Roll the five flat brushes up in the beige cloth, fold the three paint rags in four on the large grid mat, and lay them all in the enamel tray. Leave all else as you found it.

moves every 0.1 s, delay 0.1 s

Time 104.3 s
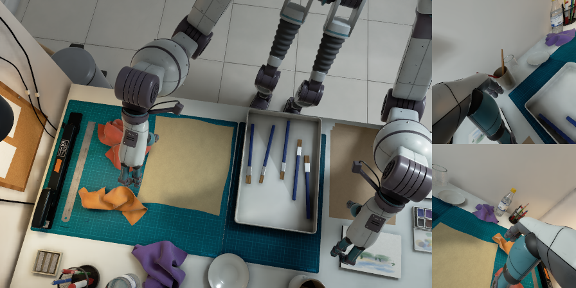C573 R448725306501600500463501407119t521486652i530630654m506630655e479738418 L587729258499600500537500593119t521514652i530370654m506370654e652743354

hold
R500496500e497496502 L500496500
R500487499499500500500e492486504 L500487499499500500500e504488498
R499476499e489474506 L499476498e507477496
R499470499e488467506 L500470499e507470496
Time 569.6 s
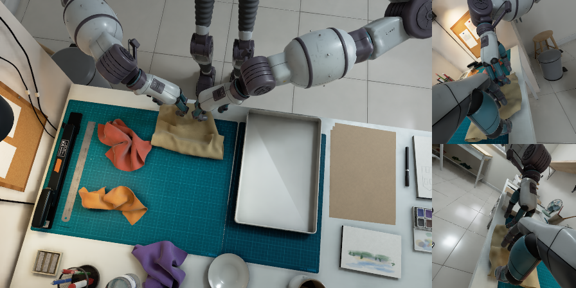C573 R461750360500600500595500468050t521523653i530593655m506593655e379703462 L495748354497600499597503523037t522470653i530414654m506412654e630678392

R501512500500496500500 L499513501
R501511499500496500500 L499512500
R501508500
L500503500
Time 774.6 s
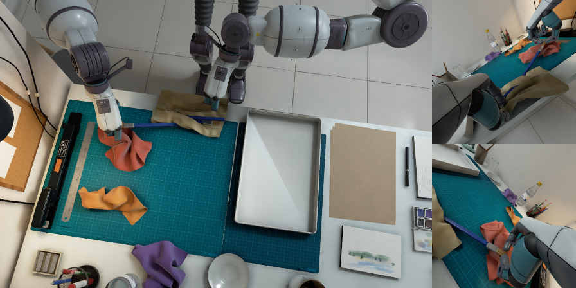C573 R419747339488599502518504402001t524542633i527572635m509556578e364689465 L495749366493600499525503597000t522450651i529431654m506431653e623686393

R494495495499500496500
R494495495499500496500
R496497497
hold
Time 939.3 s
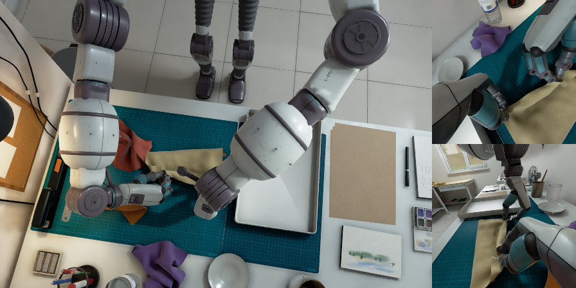C573 R455752299519580557591508459000t522551651i530570654m506569653e426672380 L494751289515582555526443578000t521450652i530432654m506434653e573651352

R499500499501499501500t500498501i500499500m500502501 Lt500501500i499501499m500496501
R499500499501499501500t499493501i500502500m500503501 L500499499499500501500t500505501i500498500m500495501
R500500499501499502500t499489501i500507500m500507501 L500499499498500501500t500510501i500494500m500492501
R499500499t500494501i500503500m500502500 L500499499t500506501i500496501m500497501
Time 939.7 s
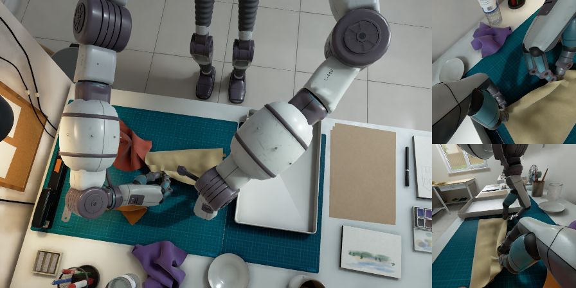C573 R455752299518580558591509460001t522549652i530570654m506571654e429669377 L494751289515583554526444579000t521451652i530431654m506430653e574651352

R500496497498500502500t500495501i500504501m500503500 L499498497498500501500t500506501i500495501m500496501
R498494496496501502500m500502500 L500498495497500501500t500502500i500498500m500499500
R497495498496502502500t500494500i500506500m500506500 L499499495496500501500t500505500i500495500m500495500
R498493496495502501500t500499500i500501500m500501500 L499498495496500501500t500501500i500499500m500499500
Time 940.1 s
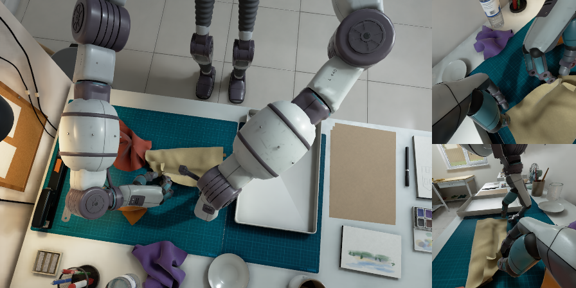C573 R455751298515581557591511461013t521541653i530575655m506575654e426671379 L494751288514584552527446580012t521458653i530426655m506426655e575650352

R499492496495502502500t500497500i500503500m500503500 L500497494496500502500t500503500i500497500m500497500
R499493497495503502500t500495500i500505500m500505500 L500498495496500502500
R498492497494506505500 L499494496495501502500t500505500i500495500m500495500
R497491497492510507500e465516528 L498489498494502502500t500501500i500499500m500499500
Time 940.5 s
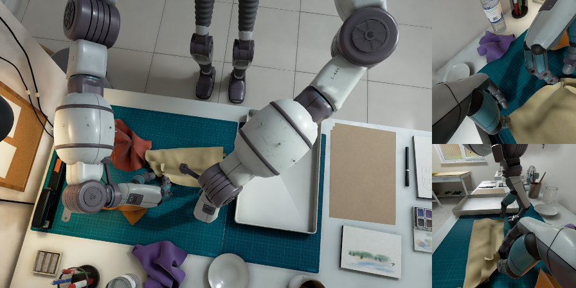C573 R454748296514585551590511457020t521538653i530578655m506578654e418676385 L493750286512587547528452583018t521461653i530423655m506423654e577650352

R497489498490512508500e462515531 L498486499494503502500t500504500i500496500m500496500
R497489499489513508500 L498486500494503502500t501501500i500499500m500499500
R499489499490513508500 L498487500494503502500t501503500i500497500m500497500
R499490498491512507500 L499488499494503503500
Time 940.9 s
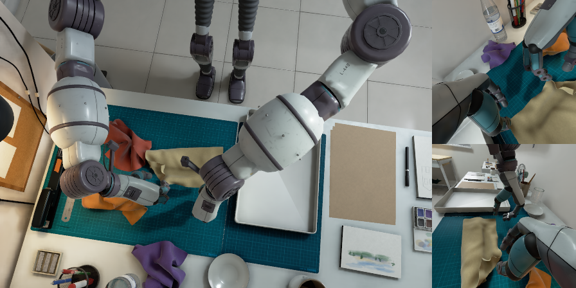C573 R452744294510593537580514442029t521533653i530583655m506583654e404682396 L492745284511592538532460586026t521465653i530419655m506418654e583647352

R499494498494507504500 L500492499t500502500
R499498499497503501500
hold
R500501500500500500500
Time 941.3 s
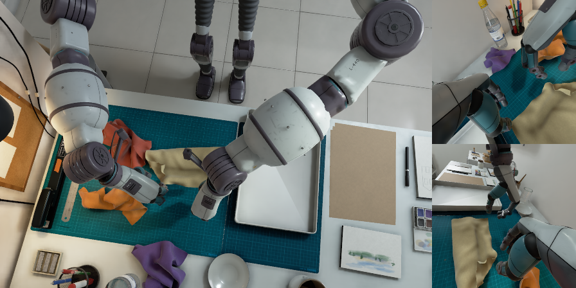C573 R452741293507596527572514432029t521533653i530583655m506583654e398684402 L492742284510594533536466587030t522467653i530417655m506417654e586645352

R500500501499499500500i500499500m500499500
R503500508496493500500
R505502515492488499500t500501500
R507503518490485499500t501504500i500499500
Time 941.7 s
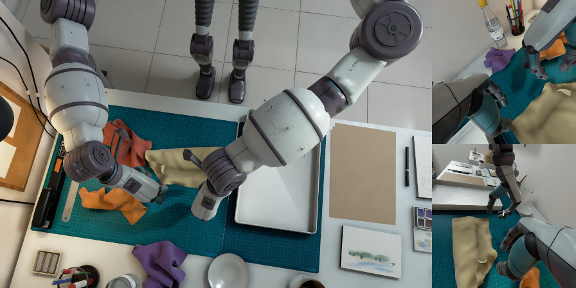C573 R452742294507596526573513432029t521533653i530583655m506583654e397684403 L492742284510594533536466587030t521467653i530417655m506417654e586645352

R506504519490484499500t500501500i500499500m500499500
R506503519490484499500t500502500i500498500
R506504518491485499500t500499500i500499500m500499500
R505505514493487500500
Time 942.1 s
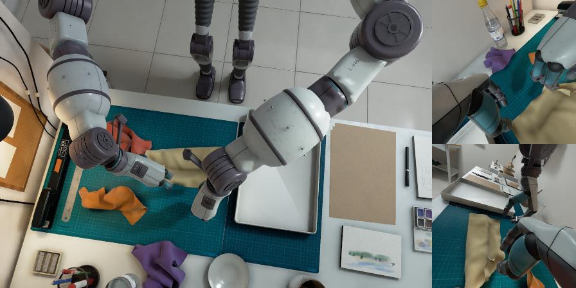C573 R455743301503599511587503451025t521535653i530581655m506582654e393688411 L492742284510594533536466587030t521467653i530417655m506417654e586645352

R502507510495489501500
R501508508496490501500
R501508508496490502500
R501508505498494502500
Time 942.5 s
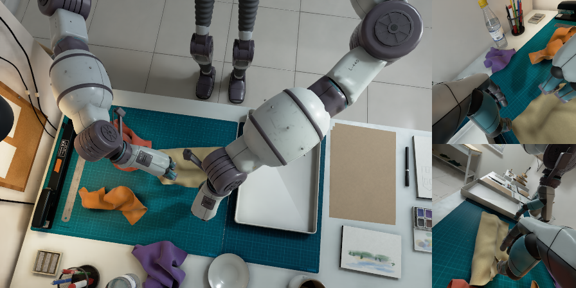C573 R456746306501600502594500466025t521535653i530580655m506581654e391690415 L492742284510594533536466587030t521467653i530417655m506417654e586645352

R501508502500498503500
R501509500501500503500
R501508499501500503500
R501505500
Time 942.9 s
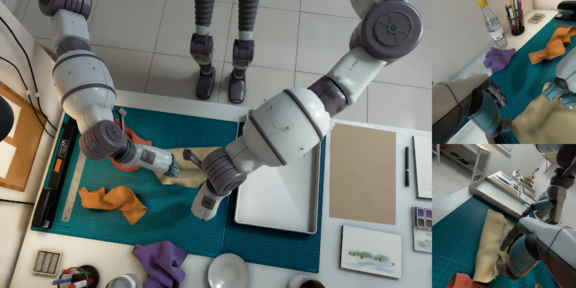C573 R456748307498600500596502472025t521535653i530580655m506581654e392690415 L492742284510594533536466587030t521467653i530417655m506417654e586645352

hold
hold
Rt500501500i500498500m500499500
Ri500499500m499500500
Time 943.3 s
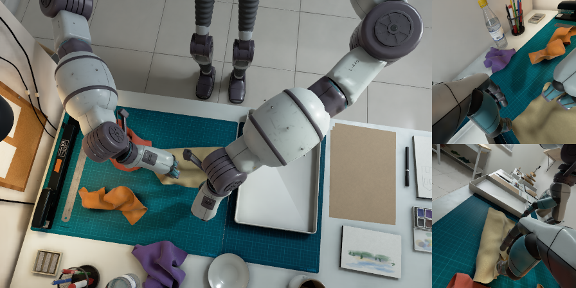C573 R456750307496600501596504472025t521535653i530580655m506581654e392690414 L492742284510594533536466587030t521467653i530417655m506417654e586645352

R500501499t501505499i500497499m500499500
Rt500502500i500499500m500498500
R500500500t500502500i500498500m500499500
Rt500499500i500501500
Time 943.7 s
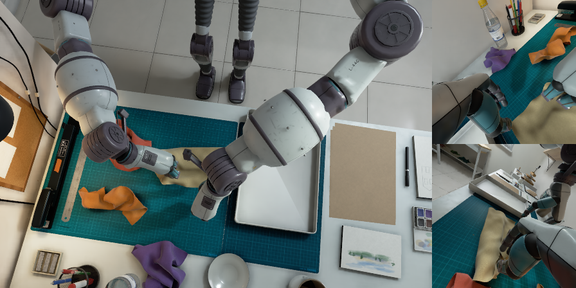C573 R456750307496600501596504472021t522537653i530578654m506580654e392690414 L492742284510594533536466587030t521467653i530417655m506417654e586645352

Rt500499500i500501500
Rt500503500i500499500m500499500
Rt500500501i500500501
Rt500499500m501500500
Rt500504499i500497499m500498500
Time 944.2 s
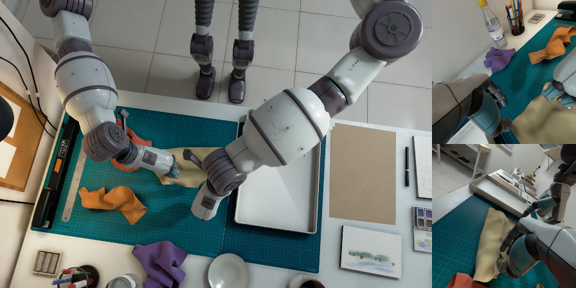C573 R456750307496600501596504472019t522539653i530578654m506579654e392690414 L492742284510594533536466587030t521467653i530417655m506417654e586645352

Rt500501500i500498500m500499501
Rt500503500i500497500m500496500
Rt500501500i500498500m500500499
Rt499500500m500498500
Rt500501500
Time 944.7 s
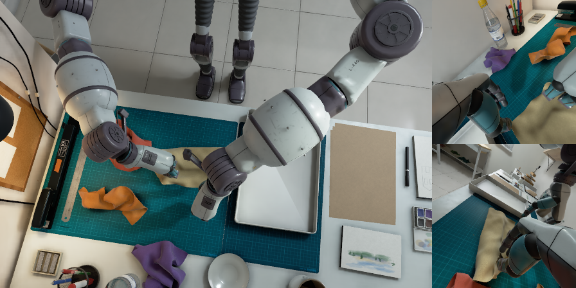C573 R456750307496600501596504472015t522540653i530576655m506576655e392690414 L492742284510594533536466587030t521467653i530417655m506417654e586645352

Rt500504499i500497499m500498500
Rt500502500i500498500m500498500
Rt500499500i500501500m500499500
Rt500502500i500499500m500498500
Rt500501501i500500501
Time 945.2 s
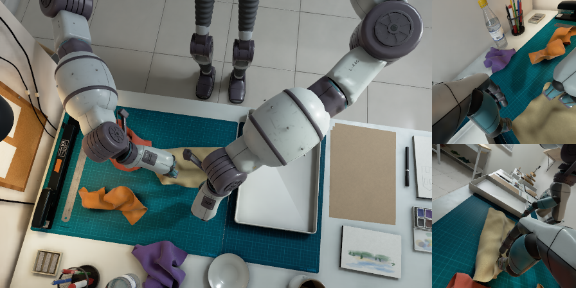C573 R456750307496600501596504472011t521542653i530573654m506574655e392690414 L492742284510594533536466587030t521467653i530417655m506417654e586645352

Rt500502500i500499500
Rt500499500
Rt499500500
Rt500499500
Rt500503500i500499500m500499500
Rt500501500i500500501
Ri500501500m499500500
Rt500504499i500498499m500498499
Rt501508498i500495498m500497499
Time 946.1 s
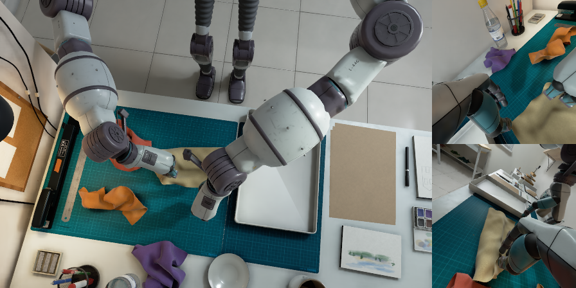C573 R456750307496600501596504472007t521545653i530572655m506572654e392690414 L492742284510594533536466587030t521467653i530417655m506417654e586645352

hold
Rt501506498i500496499
Rm500499500
Rt500503499
hold
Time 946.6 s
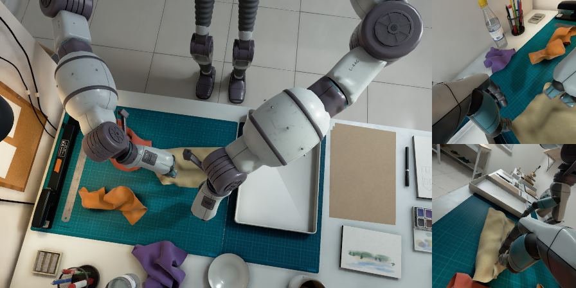C573 R456750307496600501596504472000t522551651i530568653m506569653e392690414 L492742284510594533536466587030t521467653i530417655m506417654e586645352

Rm500499500
Rt500503499
Ri500497499
hold
hold
hold
R500500501
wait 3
R496495497501501497500
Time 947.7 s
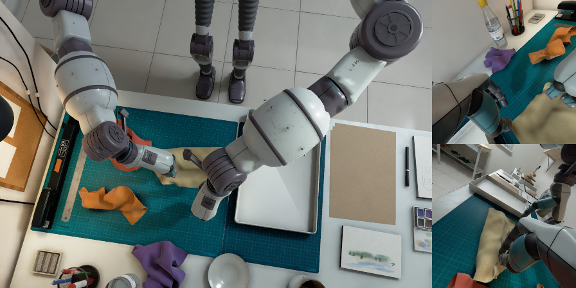C573 R456750307496600501596504472000t522552651i530568653m506568653e392691414 L492742284510594533536466587030t521467653i530417655m506417654e586645352

R492491495502502494500
R489489493503503492500
R489491494503503491500
R489494493503503492500
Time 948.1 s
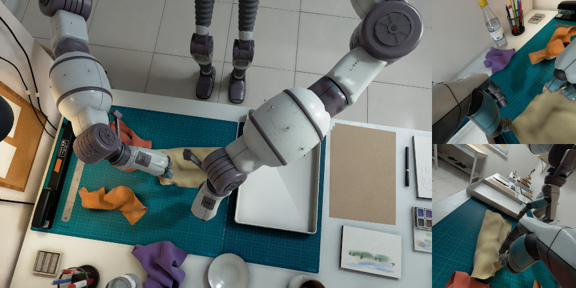C573 R454747306503600504595499469000t522552651i530568653m506568653e392690414 L492742284510594533536466587030t521467653i530417655m506417654e586645352

R488498492504502493500
R489500491504502493500
R488500491504503493500
R488501492504503494500
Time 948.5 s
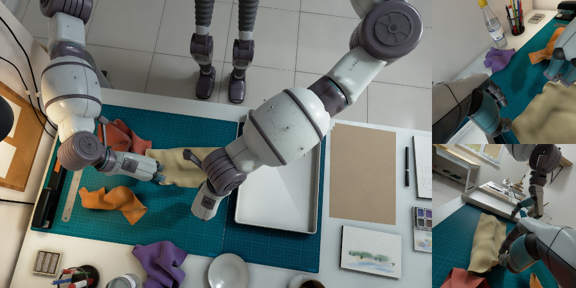C573 R450746303514599508593489466000t522552651i530568653m506568653e393689412 L492742284510594533536466587030t521467653i530417655m506417654e586645352

R488501492504503494500
R490504492504503494500
R491508493505503495500
R493510492505503496500
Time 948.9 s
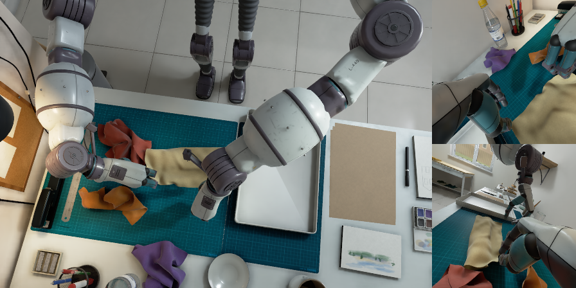C573 R445746300524596514591483461000t522552651i530568653m506568653e396688409 L492742284510594533536466587030t521467653i530417655m506417654e586645352

R493510492504503496500
R492510493504503496500
R493509494504502496500
R495505495503501498500t500501500i500499500m500501500
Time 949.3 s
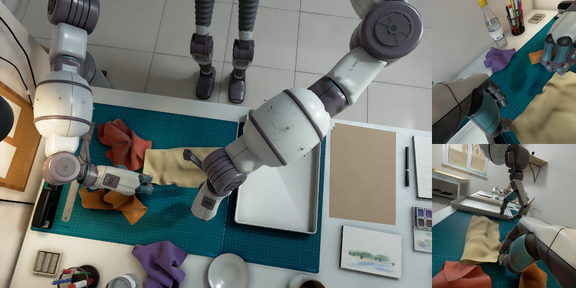C573 R443750297531593519588480456000t522552651i530568653m506568653e400687404 L492742284510594533536466587030t521467653i530417655m506417654e586645352

Rt500495501i500502501m500503501
R499500499501500502500t500491502i500506501m500506501
Rt500492502i500504501m500504501
R499499498500499502500t500492501i500506500m500505500
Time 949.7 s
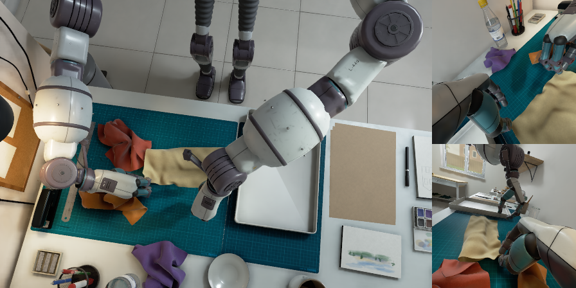C573 R442752296533592521587479455000t522549652i530569654m506570654e403686401 L492742284510594533536466587030t521467653i530417655m506417654e586645352

R499499498500500502500t500497500i500502500m500502500
R500494496499502505500t500495500i500504500m500504500
R499490495498504508500t500499500i500501500m500502500e486498508
R499487495496504509500t500496500i500504500m500505500e483497509
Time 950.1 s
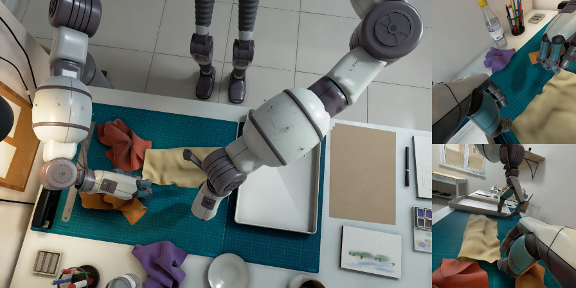C573 R441751295530593522587482455013t522541653i530575654m506575654e402685401 L492742284510594533536466587030t521467653i530417655m506417654e586645352

R499488495496505509500t500498500i500502500m500502500
R503491498499508509500t500495500i500505500m500504500 L499500503500501500500
R506493501502511509500t500498500i500502500m500501500 L498499505499502500500e502496499
R508494503503513508500t500497500i500503500m500503500 L498498506499502500500
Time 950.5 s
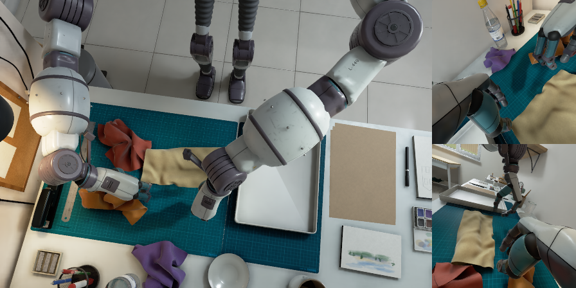C573 R440747293519597516586492449021t521537653i530578654m506579654e396684404 L492742284510594533536466587030t521467653i530417655m506417654e586645352

R508494503503514508500 L499497506499502500500
R508495503503513508500 L499499507
R509494503503513509500t500499500i500501500 L498499506499502500500
R508494502503513509500 L498499506
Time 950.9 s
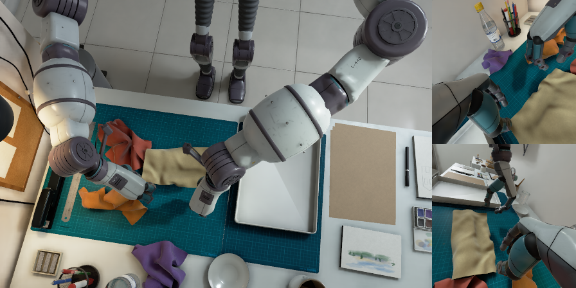C573 R443744294509598518573506432027t521534653i530582654m506582654e391684408 L491741287511594531538467586030t521467653i530417655m506417654e588644352

R508494502503513508500t500499500m500501500 L498499507499502500500
R508495503503513508500 L498498507
R508495503504513509500t500499500i500501500 L498498506499502500500
R508495503504513509500 L498498506
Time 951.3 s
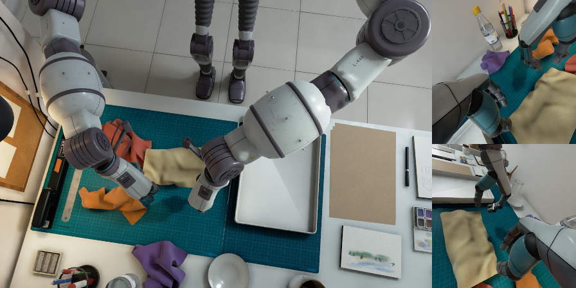C573 R446742295500598522558518420028t521534653i530582654m506583654e390683408 L490740289511595530540468586030t521467653i530417655m506417654e589644353

R508495502503512508500 L499499506499502500500
R505496501502508506500
hold
hold
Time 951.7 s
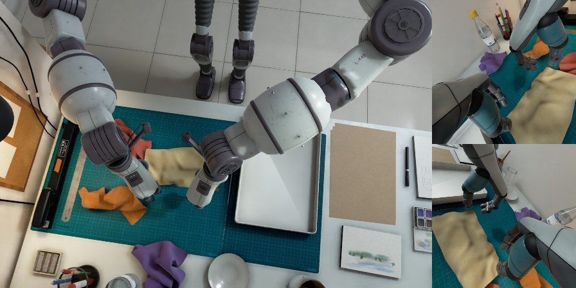C573 R449740296494596527541527413029t521533653i530583654m506583654e391682406 L490740292512595528543470585030t521467653i530417655m506417654e591643353

hold
R508500504498502499500t500498500i500502500m500502500 L506496500498506502500t500502500i500498500m500498500
R517499507496505499500 L512493499496512504500
R523499510495506499500t500496500i500503500m500504500 L517491499496515505500t500504500i500496500m500496500e526494506
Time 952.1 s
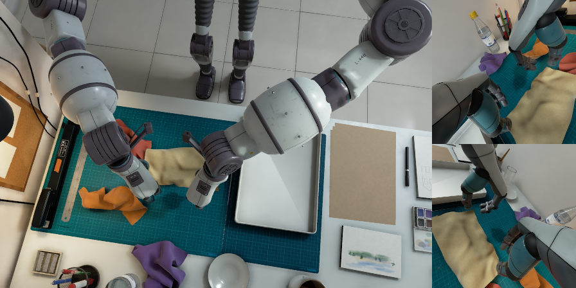C573 R450740297494596527540527412030t521533653i530584654m506583654e391682406 L490739291512596527545470584030t521468653i530417655m506416654e592643353

R524498509495506499500t500498500m500502500e499508509 L517492500496515505500t500501500i500499500m500499500e525494507
R522500509495506499500t500496500i500504500m500504500 L516492499495515505500t500504500i500496500m500496500
R521499508495507499500t501498500i500502500m500501500 L515492499495516505500t500501500i500499500m500499500
R522500509495507498500t501495500i500504500m500504500 L515492498496516505500t500505500i500495500m500496500
